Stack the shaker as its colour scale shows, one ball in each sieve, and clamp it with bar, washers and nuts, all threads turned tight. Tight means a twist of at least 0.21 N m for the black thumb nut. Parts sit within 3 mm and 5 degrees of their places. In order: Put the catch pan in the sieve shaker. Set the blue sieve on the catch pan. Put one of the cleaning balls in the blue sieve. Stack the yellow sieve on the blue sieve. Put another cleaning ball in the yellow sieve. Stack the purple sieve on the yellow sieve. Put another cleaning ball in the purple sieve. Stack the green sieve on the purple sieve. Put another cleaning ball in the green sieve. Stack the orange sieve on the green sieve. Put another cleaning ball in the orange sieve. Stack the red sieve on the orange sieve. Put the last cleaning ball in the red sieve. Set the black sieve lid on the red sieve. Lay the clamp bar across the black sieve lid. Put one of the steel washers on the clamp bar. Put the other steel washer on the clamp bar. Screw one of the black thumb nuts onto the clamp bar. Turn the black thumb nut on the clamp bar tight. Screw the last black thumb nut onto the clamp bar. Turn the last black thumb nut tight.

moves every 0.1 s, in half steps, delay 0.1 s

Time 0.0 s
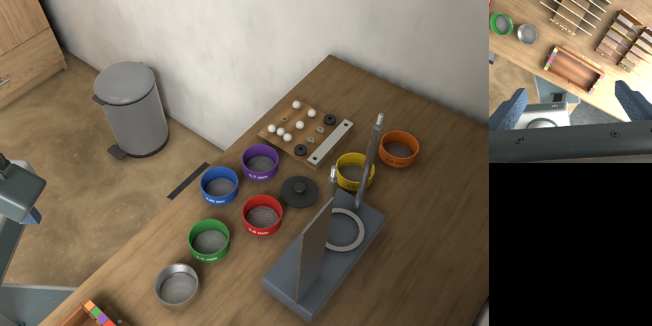C553 R439597293500600501493501400110e361545333

hold
B500500503
B500500512
B500500525
R501500502 B500500539
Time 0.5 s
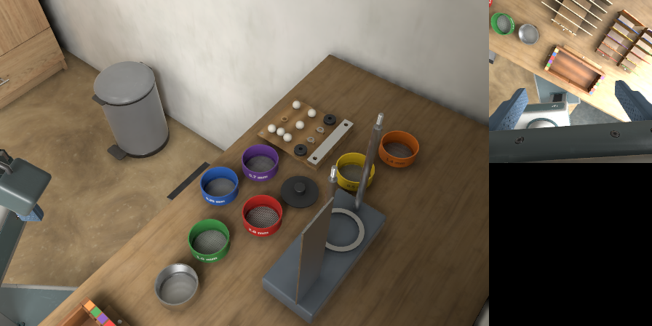C553 R440597296500600501496501400110e361545334

B500500550
B500500560
R500500503 B500500567
B500500573
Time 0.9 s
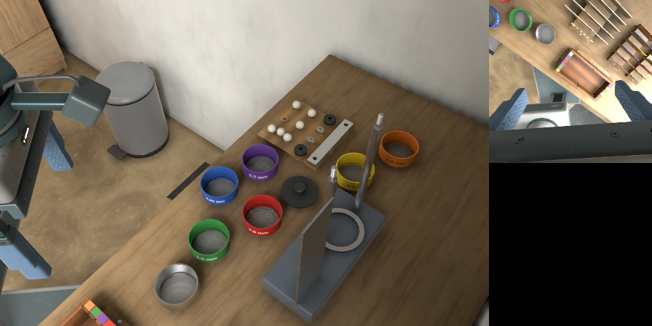C553 R447597315500600501512501401110e362545339

B500500577
B500500580
B500500581
B500500580
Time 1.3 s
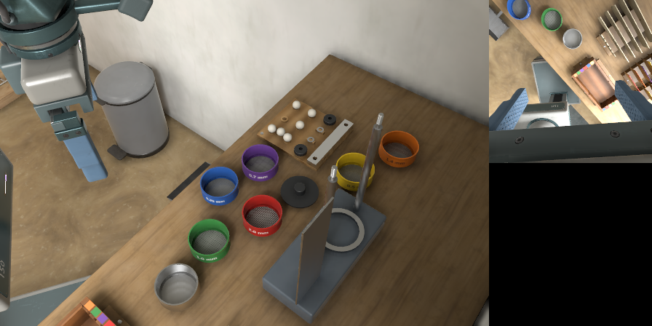C553 R450597342500600501534501406110e362545346

B500500576
B500500569
B500500561
B500500552
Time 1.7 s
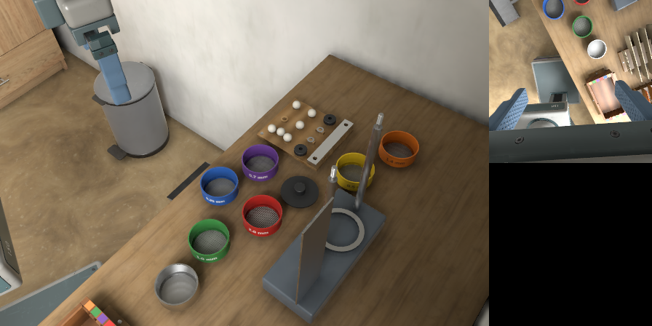C553 R447597367500600501553501415110e361545353

B500500541
R502500499 B500500529
B500500517
R502500496 B502500506
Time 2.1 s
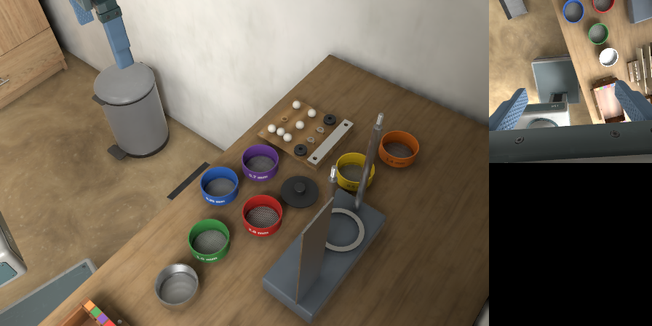C553 R445597378500600501561500421110e360545356

B510500500
B522500498
B536500499
B548500500
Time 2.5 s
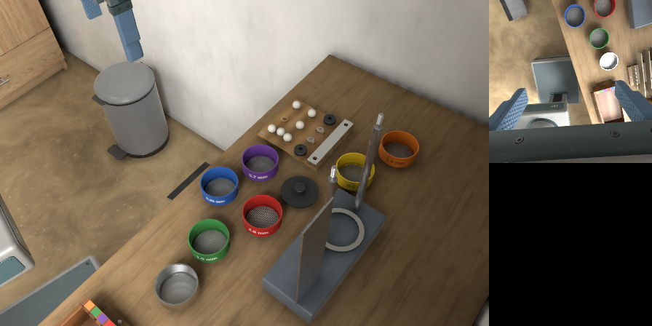C553 R451597382500600501561501421110e366545360

B557500500
R501500502 B562500501
B565500501
B564500501
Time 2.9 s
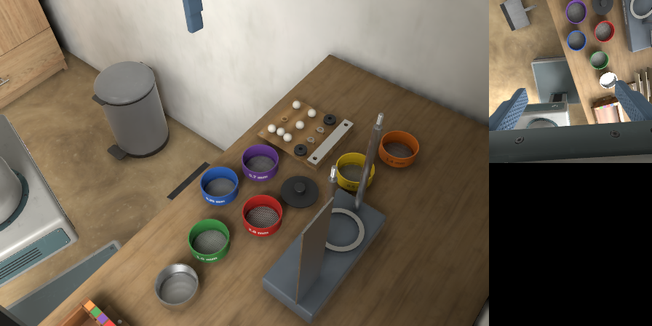C553 R471597398500600501561501421110e386545376

B561500500
B554500500
B545500500
B533500501
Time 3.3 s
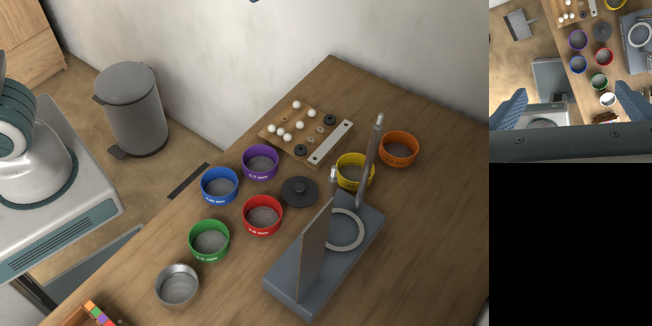C553 R490597412500600501561501421110e405545390

B520500501
hold
hold
hold
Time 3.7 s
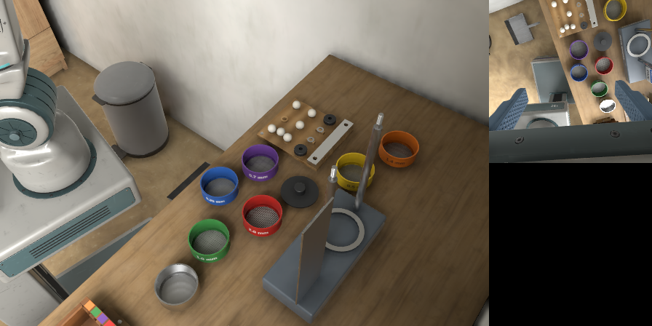C553 R494597415500600501561501421110e409545393

hold
hold
hold
R493512488
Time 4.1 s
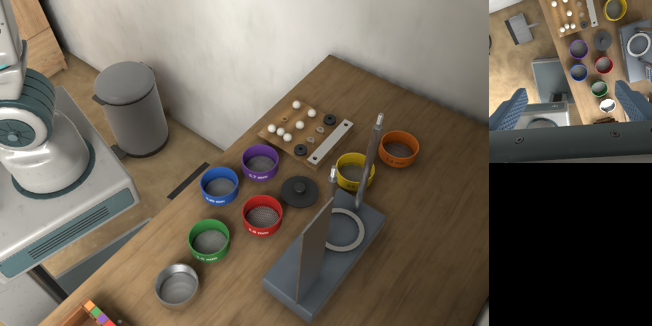C553 R494597415500600501561501421110e409545393

R485530474500498500500
R473550458500496500500
R466562446500496500460
R461572437500494500460
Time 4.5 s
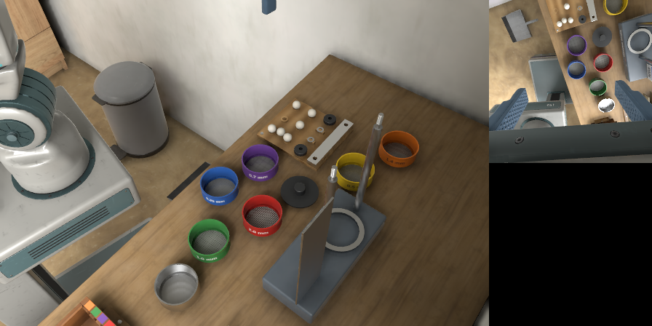C553 R489606407500600501563501422106e402544391

R460574435500494500460
R459574433500494500460
R459574433498496501460
R459576433498496501486
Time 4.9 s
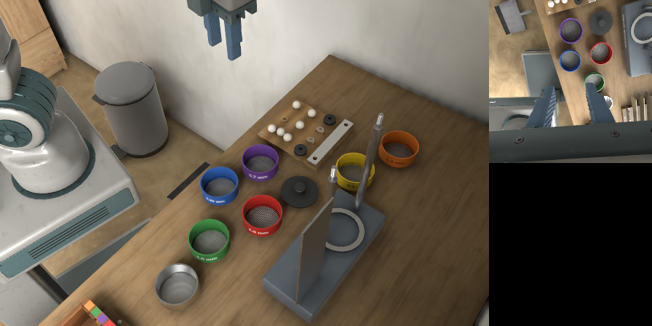C553 R480622393500600501566501425029e395544389

R460576435500494500500
R460576435500494500500
R460574435500494500500
R460574435
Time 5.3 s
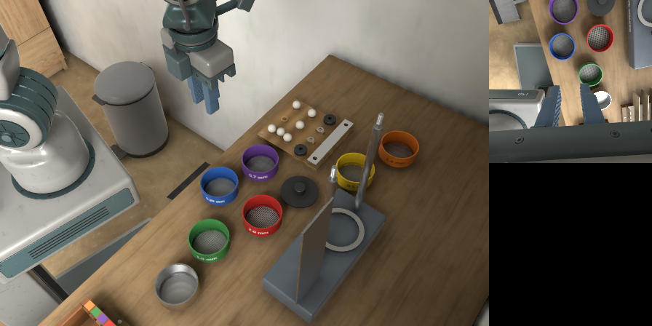C553 R472638379500600501569501427024e392544388

R459576433498494501500
R459576433497494500500
R462576434499494498500
R460574435500494500500
